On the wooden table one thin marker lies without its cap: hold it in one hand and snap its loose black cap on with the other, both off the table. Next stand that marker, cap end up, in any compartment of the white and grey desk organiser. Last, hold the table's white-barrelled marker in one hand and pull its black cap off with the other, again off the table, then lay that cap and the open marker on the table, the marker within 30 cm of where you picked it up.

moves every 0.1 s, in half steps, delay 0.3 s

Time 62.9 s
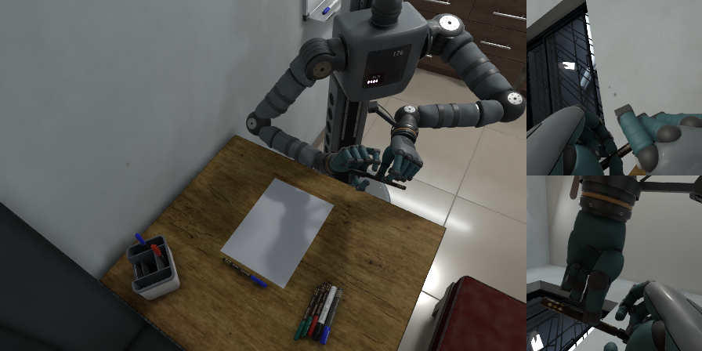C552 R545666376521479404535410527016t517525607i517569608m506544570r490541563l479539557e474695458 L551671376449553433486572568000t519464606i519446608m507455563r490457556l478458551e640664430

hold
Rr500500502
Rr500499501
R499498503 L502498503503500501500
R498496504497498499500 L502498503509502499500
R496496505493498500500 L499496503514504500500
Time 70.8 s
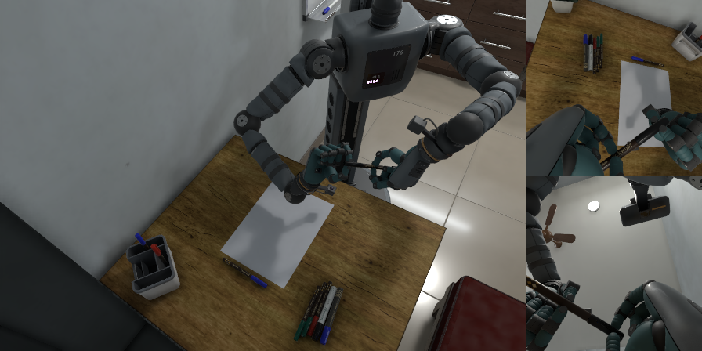C552 R532656381549440436518435574000t518535606i519554608m507545562r490542556l478542551e467680444 L547667385449557564527440575000t519464607i519446608m507455563r490457556l478458551e623641422

Rt502514492i503485489 Lt499500500i500501500
Rt502514493i503486490 Lt500501500i500499500
Rt502513494 Lt500502500i500498500
Ri503487491 Lt500502500i500497500
Rt502512494 Lt500504500i500496500
Lt499508500i499490500m500501505r500501502l500501503
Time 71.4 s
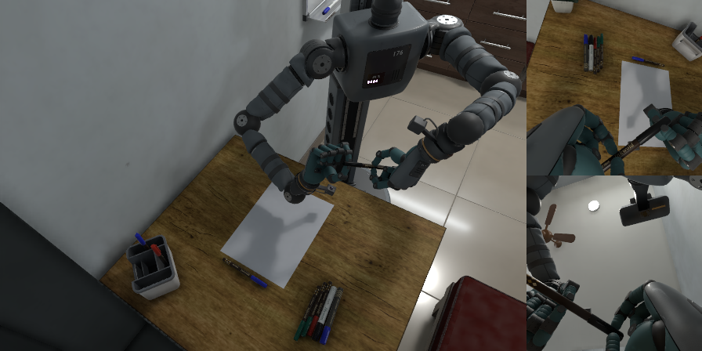C552 R532656381549440436518435574000t518535606i519554608m507545562r490543555l478542550e467680444 L547667385449557564527440575000t519465608i519445608m507455563r490457556l478458551e623641422

Lm500502507r500502506
Ri503488491 Lt499505500m500502508r500502504l501503504
Lt499500499m499500506r500502506l501501505
Lt499499499m499500504r500501505l501501504
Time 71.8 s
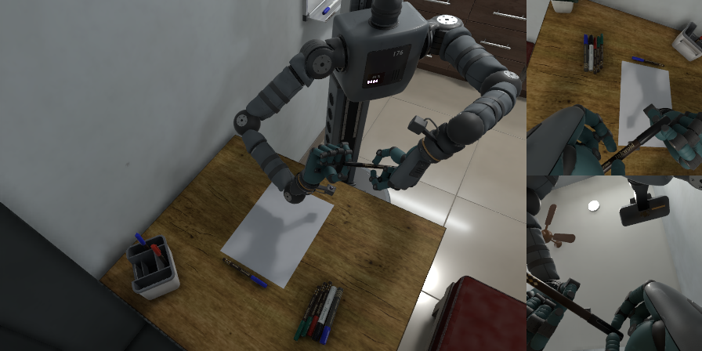C552 R532656381549441436518435574000t518535606i519554608m507545562r490543555l478542550e467680444 L547667385449557564527440575011t519472608i518436608m507456567r490458558l478459553e623641422

Ll500500503
Ll500500502
Lm500500501r500500501
Lr500500501
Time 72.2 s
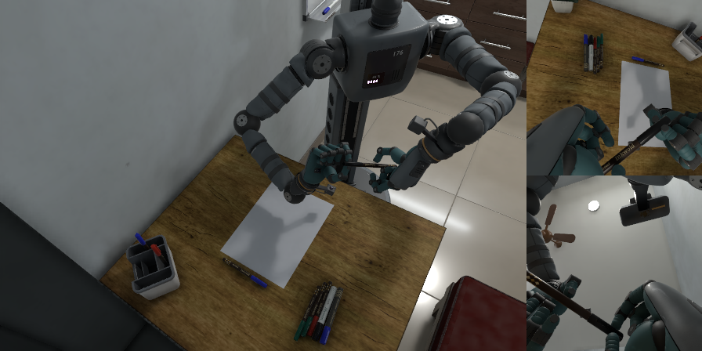C552 R532656381549441436518435574000t519535606i519554608m507545562r490543555l478542550e467680444 L547667385449557564527440575012t518473607i518434608m506457573r490460565l478461559e623641422

hold
Rt501511495
hold
hold
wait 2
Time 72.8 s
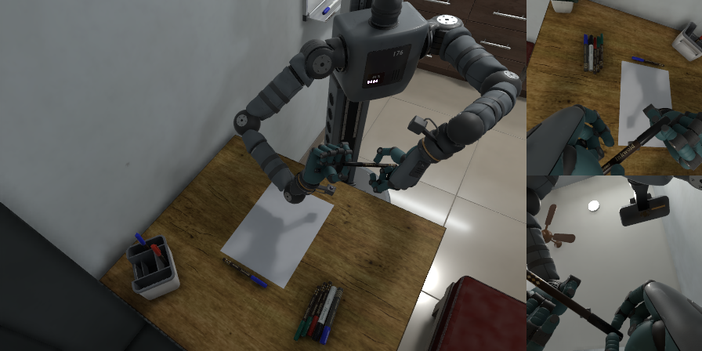C552 R532656381549441436518435574000t519535606i519554608m507545562r490543555l478542550e467680444 L547667385449557564527440575012t518473607i518434608m506457574r490460566l478461559e623641422

hold
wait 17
R497504507 L506494498
R492510513 L512488492
R487512513503504501500 L512486489
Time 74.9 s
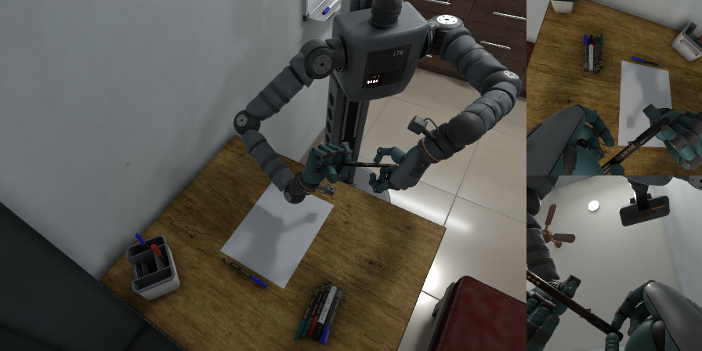C552 R532656381549441436518435574000t519535606i519554608m507545562r490543555l478542550e467680444 L547667385449557564527440575012t518473607i518434608m506457574r490460566l478461559e623641422

R483510511503508501500 L512486489
R478510503504512502500 L512488492
R474508493508518504500 L508492494
R471504486512526504500
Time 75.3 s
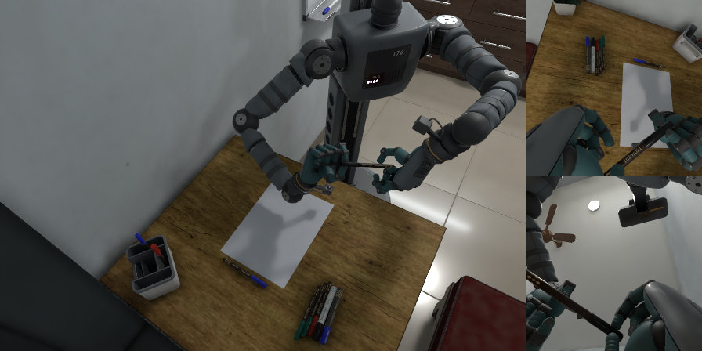C552 R529659383547441434519434573000t519535606i519554608m507545562r490543555l478542550e465679446 L549665383449557564527440575012t518473607i518434608m506457574r490460566l478461559e622640422

R468500478512530504500
R466500475513532506500t500511495i503487491 L502498503
R467500472515534504500
R468500473515534504500
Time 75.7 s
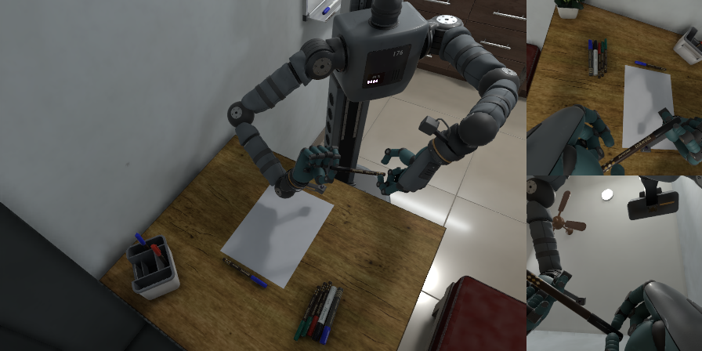C552 R522661380537448423532430564000t519535606i519554608m507545562r490543555l478542550e461674450 L550663381449557564527440575012t518473607i518434608m506457574r490460566l478461559e621639422

R468500473513532506500 L502500503
R467498472513532506500
R467498472515532504500
R467500472515534504500
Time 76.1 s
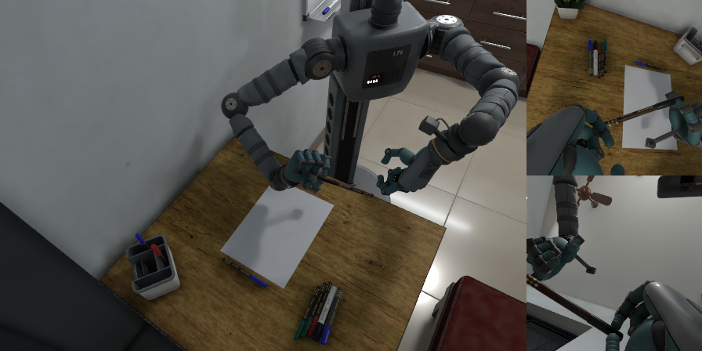C552 R514661373518458411549425545000t518535606i519554608m507545562r490543555l478542550e458668452 L550663381449557564527440575012t518473607i518434608m506457574r490460566l478461559e621639422

R468500471513534506500
R468498471513532506500
R468498471515532504500
R468500471515532504500
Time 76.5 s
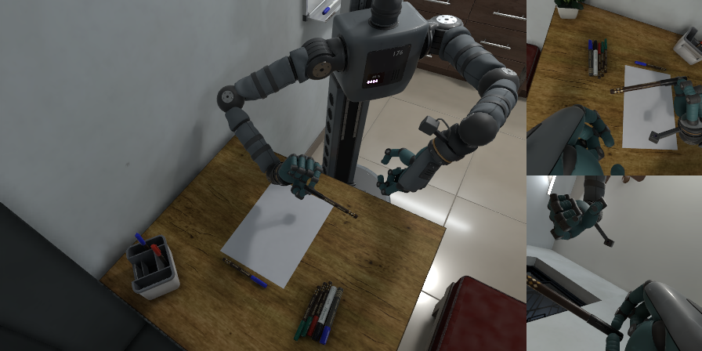C552 R504662364494470405562424520000t518535606i519554608m507545562r490543555l478542550e456663452 L550663381449557564527440575012t518473607i518434608m506457574r490460566l478461559e621639422

R467500472513532506500
R465498473513532506500
R463498474516532506500
R457498478516532506500
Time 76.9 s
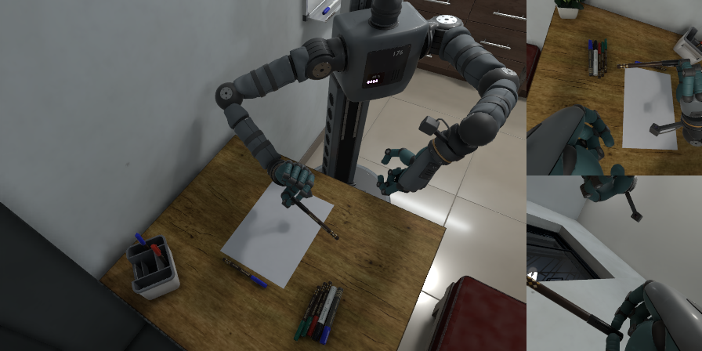C552 R497663358474478406566425499000t518535606i519554608m507545562r490543555l478542550e456661452 L550663381449557564527440575012t518473607i518434608m506457574r490460566l478461559e621639422

R451498484517530508500
R445496489517530508500
R440494492519530507500
R438494493520530508500
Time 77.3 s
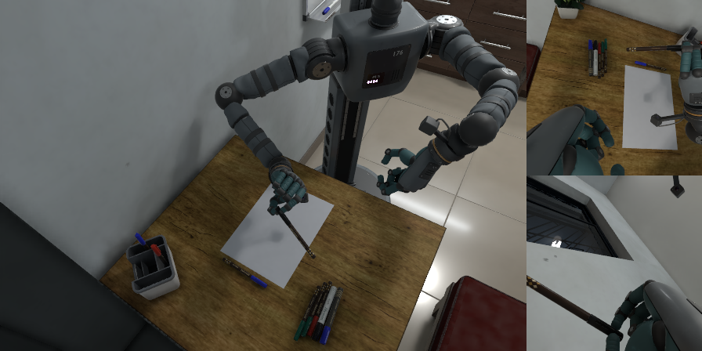C552 R487663352452488413566430474000t518535606i519554608m507545562r490543555l478542550e456659452 L550663381449557564527440575012t518473607i518434608m506457574r490460566l478461559e621639422

R438496493520530508500
R436496494519530507500
R436494494519530507500
R435494493520530508500
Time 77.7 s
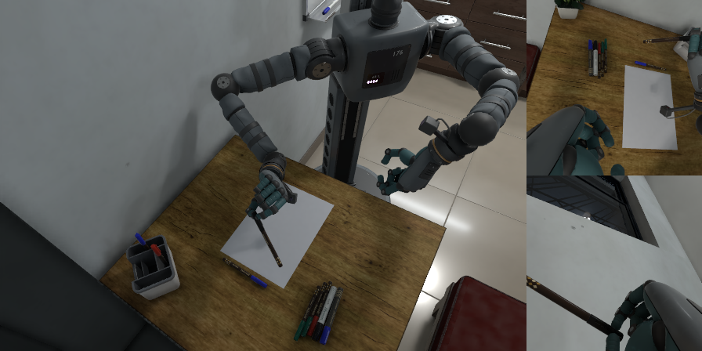C552 R472663350434496425562440449000t518535606i519554608m507545562r490543555l478542550e455649450 L550663381449557564527440575012t518473607i518434608m506457574r490460566l478461559e621639422

R437496492520528508500
R438496493520528508500
R440496492519530507500
R442496488519528507500
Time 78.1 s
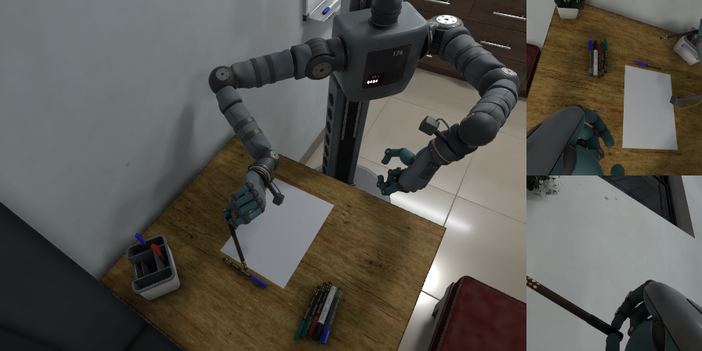C552 R457662348419502441551452428000t518535606i519554608m507545562r490543555l478542550e455646450 L550663381449557564527440575012t518473607i518434608m506457574r490460566l478461559e621639422

R445496486522526507500
R450496483524526508500
R453496481523526506500
R455496480523526506500
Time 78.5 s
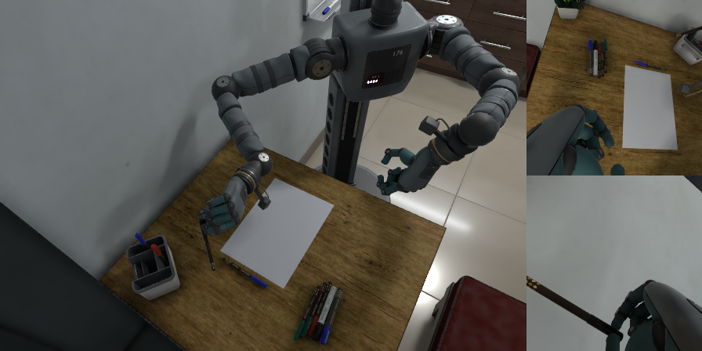C552 R441662345407506463533469411000t518535606i519554608m507545562r490543555l478542550e457658448 L550663381449557564527440575012t518473607i518434608m506457574r490460566l478461559e621639422

R455496480525526505500
R457496478523524506500
R459496482521522506500
R464496486518520505500
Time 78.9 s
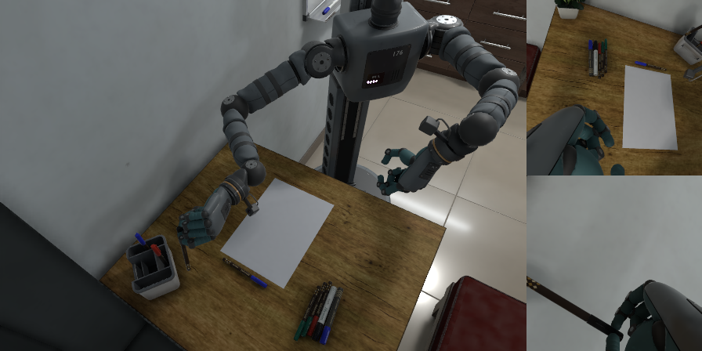C552 R430662340402507484515488402000t518535606i519554608m507545562r490543555l478542550e464667438 L550663381449557564527440575012t518473607i518434608m506457574r490460566l478461559e621639422

R473496489515516504500
R486496497509508503500
R498496504503502501500
hold
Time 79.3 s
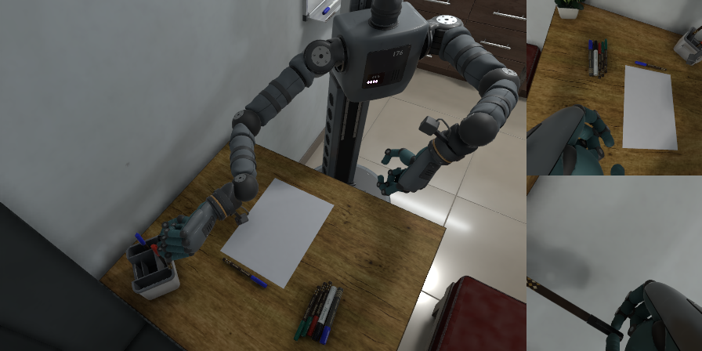C552 R422662337400505500500502400000t518535606i519554608m507545562r490543555l478542550e472667426 L550663381449557564527440575012t518473607i518434608m506457574r490460566l478461559e621639422

hold
hold
hold
hold
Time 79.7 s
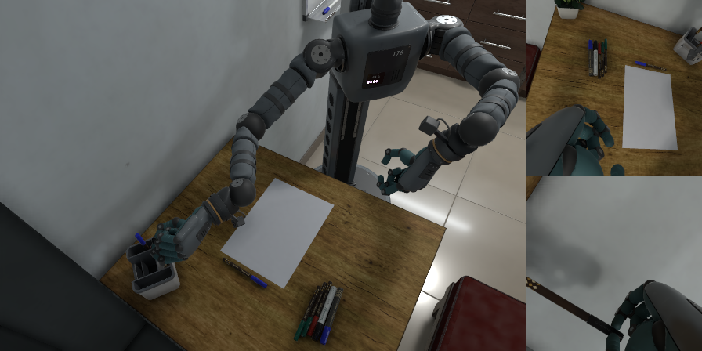C552 R422662337400505501499504400000t518535606i519554608m507545562r490543555l478542550e472667426 L550663381449557564527440575012t518473607i518434608m506457574r490460566l478461559e621639422

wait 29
Rt500511496i503487490
hold
hold
hold
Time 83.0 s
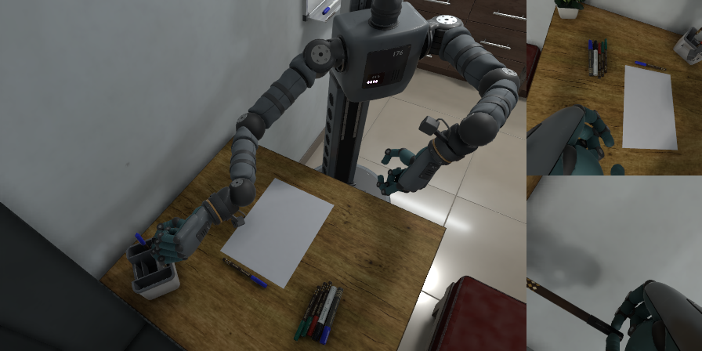C552 R422662337400505501499504400000t518535606i519554608m507545562r490543555l478542550e472667426 L550663381449557564527440575012t518473607i518434608m506457574r490460566l478461559e621639422

hold
hold
hold
hold
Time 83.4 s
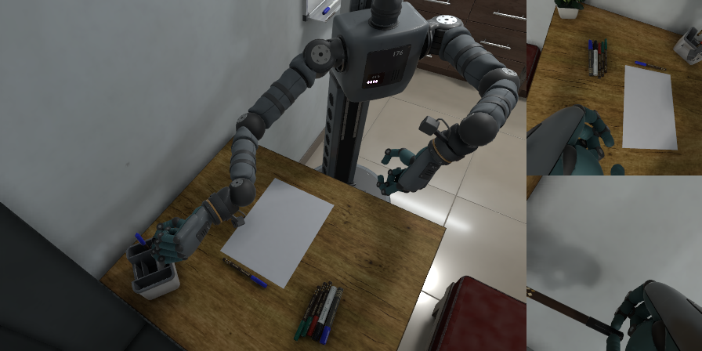C552 R422662337400505501499504400000t517534606i519554608m507545562r490543555l478542550e472667426 L550663381449557564527440575012t518473607i518434608m506457574r490460566l478461559e621639422

hold
hold
hold
hold
hold
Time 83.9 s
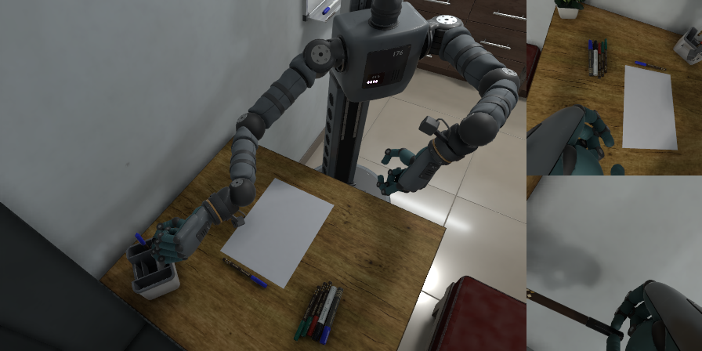C552 R422662337400505501499504400000t517534606i519554608m507545562r490543555l478542550e472667426 L550663381449557564527440575012t518473607i518434608m506457574r490460566l478461559e621639422

hold
hold
hold
hold
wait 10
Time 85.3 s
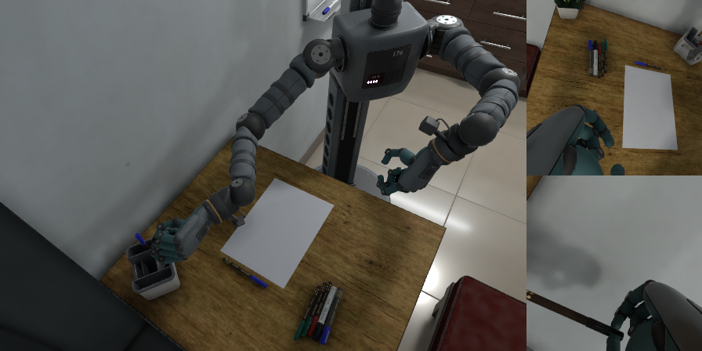C552 R422662337400505501499504400000t517534607i519554608m507545562r490543555l478542550e472667426 L550663381449557564527440575012t518473607i518434608m506457574r490460566l478461559e621639422

hold
hold
Rt502511495
hold
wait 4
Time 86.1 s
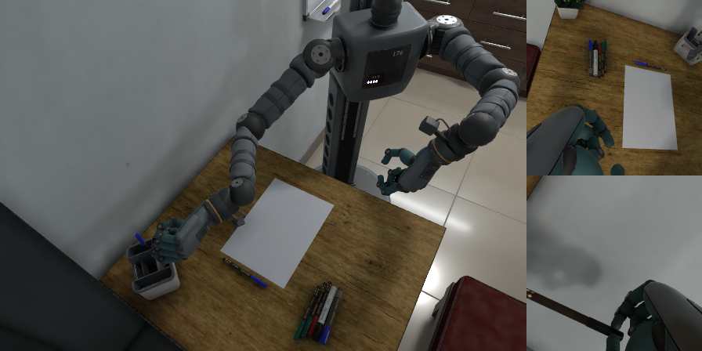C552 R422662337400505501499504400000t517534606i519554608m507545562r490543555l478542550e472667426 L550663381449557564527440575012t518473607i518434608m506457574r490460566l478461559e621639422

hold
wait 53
Rt503511495
hold
hold
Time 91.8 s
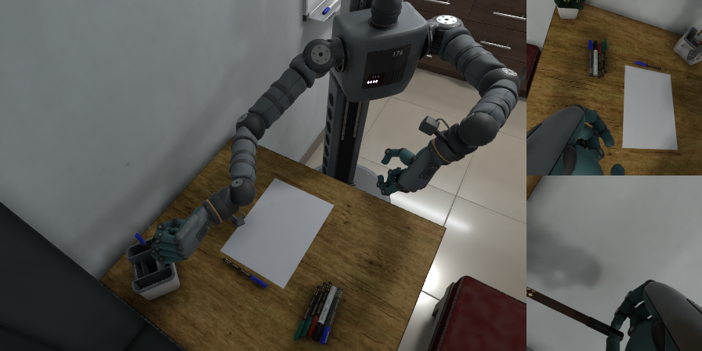C552 R422662337400505501499504400000t517534606i519554608m507545562r490543555l478542550e472667426 L550663381449557564527440575012t518473607i518434608m506457574r490460566l478461559e621639422

hold
hold
hold
hold
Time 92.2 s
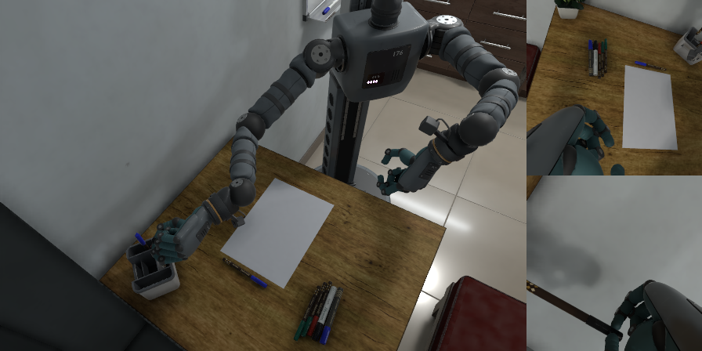C552 R422662337400505501499504400000t519534606i519554608m507545562r490543555l478542550e472667426 L550663381449557564527440575012t518473607i518434608m506457574r490460566l478461559e621639422

hold
hold
hold
hold
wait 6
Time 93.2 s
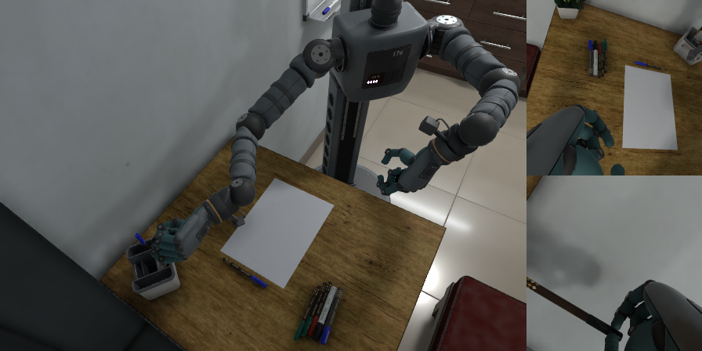C552 R422662337400505501499504400000t519534606i519554608m507545562r490543555l478542550e472667426 L550663381449557564527440575012t518473607i518434608m506457574r490460566l478461559e621639422

Rt500512495
hold
hold
hold
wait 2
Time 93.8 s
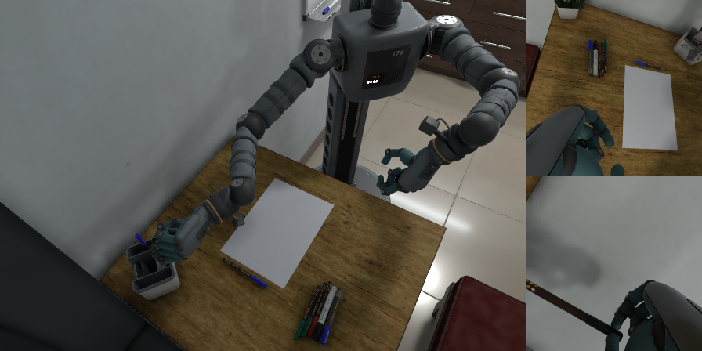C552 R422662337400505501499504400000t518534606i519554608m507545562r490543555l478542550e472667426 L550663381449557564527440575012t518473607i518434608m506457574r490460566l478461559e621639422

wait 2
R496500505497500499500
R489504502496500498500t500509496i502489491
R486506500496500498500t500508497i502490492
R486508500495500496500t500507498i502490493
R484510501495498496500i500491493
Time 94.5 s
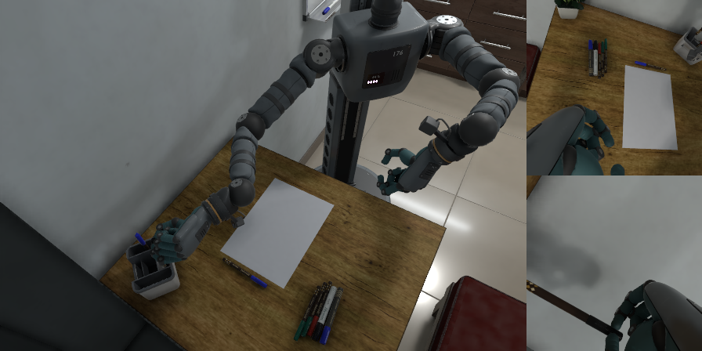C552 R420663336400506501499502400000t518534606i520554608m507545562r490543555l478542550e472667426 L550663381449557564527440575012t518473607i518434608m506457574r490460566l478461559e621639422

R484510501495498496500t500506498i501491494
R487512502i502492494
R493512500499500498500
R497510502
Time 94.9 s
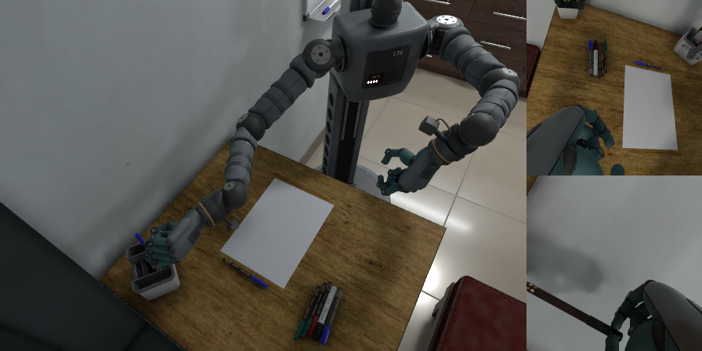C552 R416665336400509500500498400001t518534607i520554608m507545562r490543555l478542550e472667426 L550663381449557564527440575012t518473607i518434608m506457574r490460566l478461559e621639422

R499506503t501506498
hold
hold
hold
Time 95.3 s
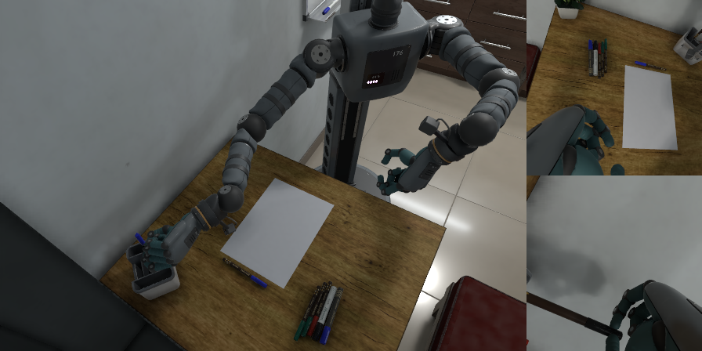C552 R415668335400510500499498400001t517534607i521554608m507545562r490543555l478542550e473667425 L550663381449557564527440575012t518473607i518434608m506457574r490460566l478461559e621639422

R502498503496500501500
R504500502i500493495
R505500504494500502500
R505500504492500503500
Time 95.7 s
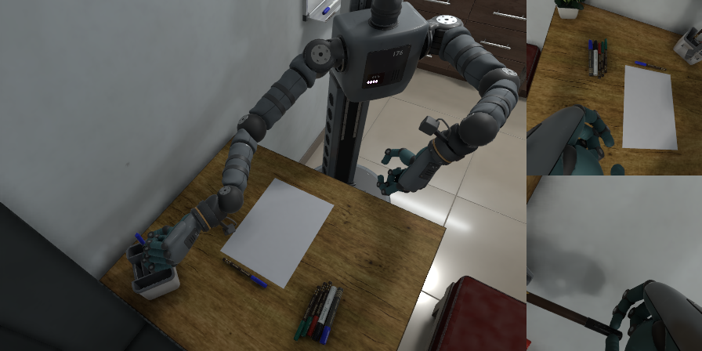C552 R415668335400510500500497400001t518534607i521554608m507545562r490543555l478542550e473667425 L550663381449557564527440575012t518473607i518434608m506457574r490460566l478461559e621639422

R504500502492500503500
R506500501492498503500
R507500503494498502500
R503498505497500502500
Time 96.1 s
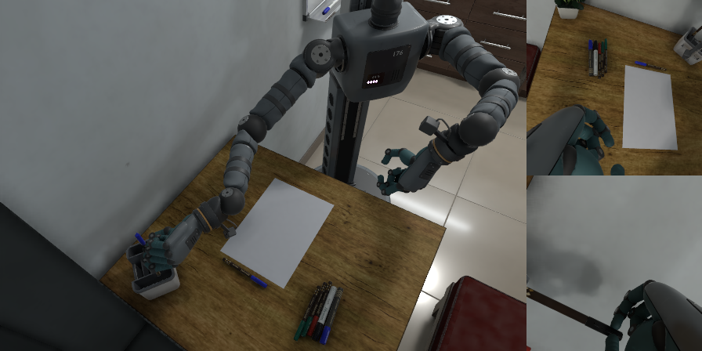C552 R415668335400508500500492400001t518534607i520554608m507545562r490543555l478542550e473669425 L550663381449557564527440575012t518473607i518434608m506457574r490460566l478461559e621639422

R502498503497500502500
R502498503
R502498503500500500500
hold
